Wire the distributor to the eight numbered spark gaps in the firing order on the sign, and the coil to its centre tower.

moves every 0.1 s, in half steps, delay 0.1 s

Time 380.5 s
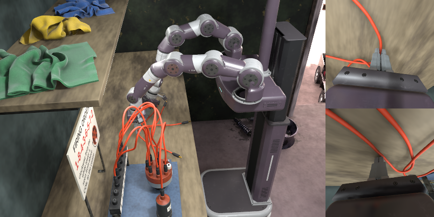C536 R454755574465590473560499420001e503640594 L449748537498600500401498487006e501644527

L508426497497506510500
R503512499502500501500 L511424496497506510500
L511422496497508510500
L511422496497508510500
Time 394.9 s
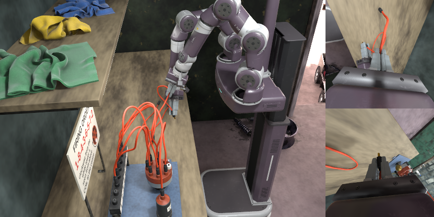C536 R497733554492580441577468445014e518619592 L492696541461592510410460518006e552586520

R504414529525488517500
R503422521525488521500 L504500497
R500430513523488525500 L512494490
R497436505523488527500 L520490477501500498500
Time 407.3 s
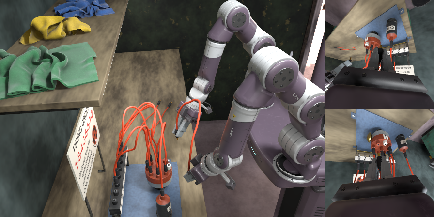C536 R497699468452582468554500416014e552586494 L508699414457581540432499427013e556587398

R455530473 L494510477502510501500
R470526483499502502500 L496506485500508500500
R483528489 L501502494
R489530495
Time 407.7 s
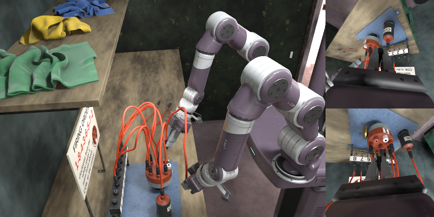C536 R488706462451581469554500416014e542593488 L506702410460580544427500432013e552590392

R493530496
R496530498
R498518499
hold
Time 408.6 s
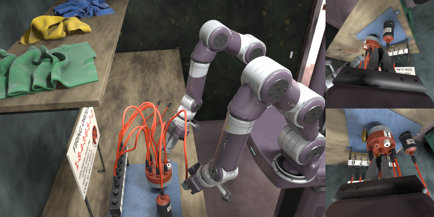C536 R486713461451581469554500416014e536600486 L506702410460580544427500432013e552590392

hold
hold
hold
R501508503e486506497 Le489496495
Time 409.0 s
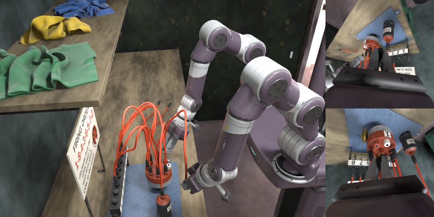C536 R486713461451581469554500416014e536600486 L506702410460580544427500432013e551590392

R502518505
R502522505 L502498501
R500522504
R501518503
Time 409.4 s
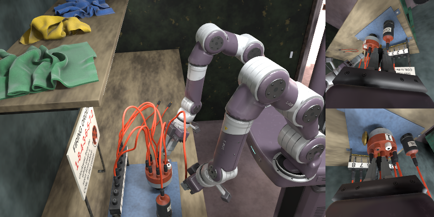C536 R486717462451581469554500416014e533602486 L506702410460580544427500432013e550590392

R503516504
R504518502
R502520501
R504524502
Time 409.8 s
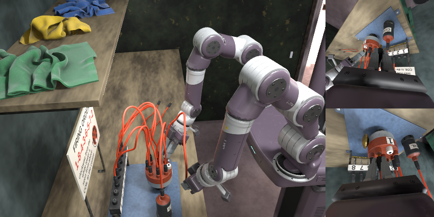C536 R486720462450581468554500416014e530606485 L506702410459580544427500432013e550590392

R504524502
R502524501502500496500
R502528501
R502532501504500493500
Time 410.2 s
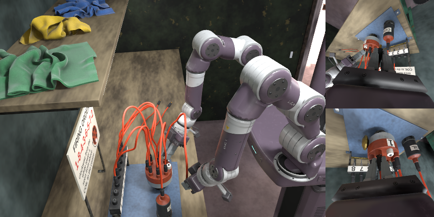C536 R486722462449580468554500416014e529608485 L506702410459580544427500432013e550590392

R502534501
R502532501
R502536501
hold
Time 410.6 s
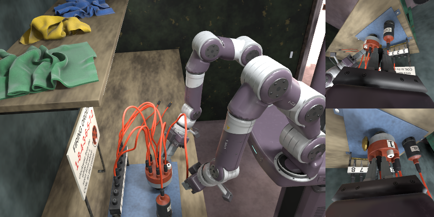C536 R486723462450581469554500416014e528609484 L507702410459580544427500432013e550590392

R502534501
R504516502502500496500
R505500503501500498500
R505496503
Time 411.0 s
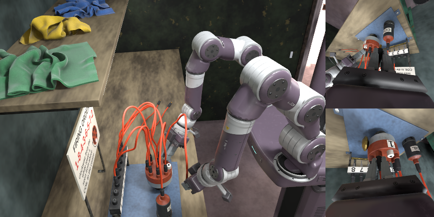C536 R486723462450580469554501416014e529609485 L506702410459580544427500432013e550590392

hold
hold
hold
hold
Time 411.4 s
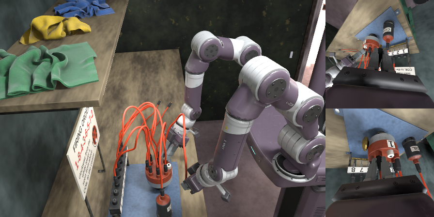C536 R486723462450581469554501416014e529608484 L506702410460580544427500432013e550590392

hold
hold
R505496503500500500510
hold
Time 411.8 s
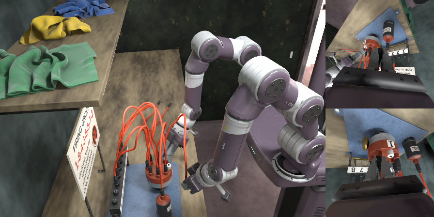C536 R486723462450581469554501416016e529608484 L506702410460580544427500432013e550590392

hold
R507488504
R514474507
R525464512499500497500
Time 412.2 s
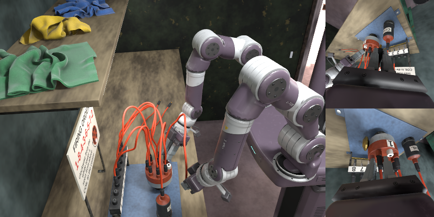C536 R487721463450581469554501416024e530607485 L506702410460580544427500432013e550590392

R531458518500500496500
R537452520502500492500 L493494496502500501500
R541448525503500486500 L478488491
R546446534511498483500 L458480481501500503500
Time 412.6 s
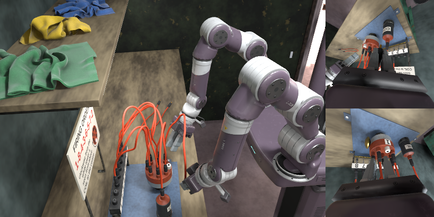C536 R494712466454583469554499416024e537598488 L504701409460580545427501432013e550590391

R546446547520498483500 L441472475501500503500
R538452559527496486500 L428472474502500501500
R527462567533492492500 L422474477
R520470572536492491500 L416480485
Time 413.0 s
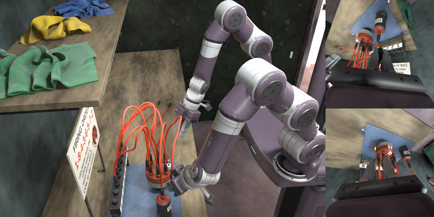C536 R502701477463591481556505417024e549586493 L491697404459579545426501432013e548590390

R514476576534492490500 L413488495499502502500
R509480576529494486500 L412494506
R509482572524494483500 L412498515499500502500
R512484566517496479500 L414502525
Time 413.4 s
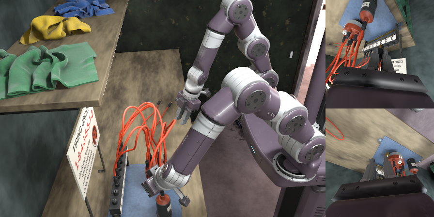C536 R504697492471596501561519423024e555580496 L472695403460580545425501433013e540595390

R511484563512496479540 L420506532
R512484562506498478540 L423510538
R510484561502498479540 L426514546
R507486559497500479530 L437518547
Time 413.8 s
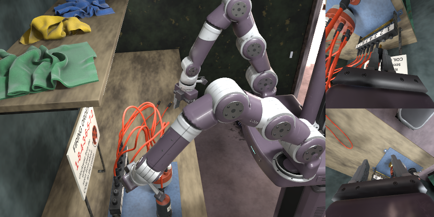C536 R507693505486599506566514426064e556580501 L454697410460580545425500433013e530604393

R507488555495500479500 L450522542
R507490544492500485500 L462522532
R506492532492500489500 L475524523
R505494518494502495500 L485528517502498501500
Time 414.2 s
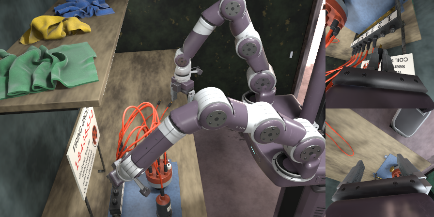C536 R508691516499600501567502426094e554581507 L444702417460580545426500433013e523613398

L492532512500498500500
L497522505
hold
hold
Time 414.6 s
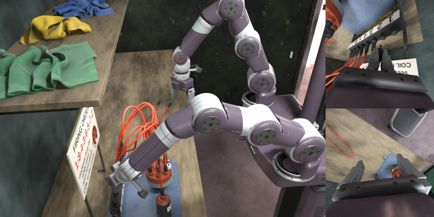C536 R508691517500600499567499426094e553581508 L441708419459580544426500433013e520618399

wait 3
L503498499
hold
hold
L500508500
L496518500
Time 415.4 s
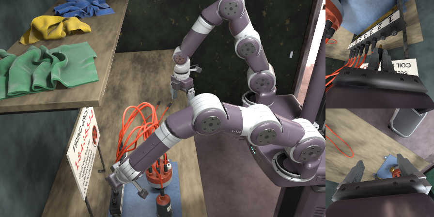C536 R508691517500600499567499426094e553581508 L442708419459580544426500433013e520618399

L494522499
L496520500
L500520500
L502518501
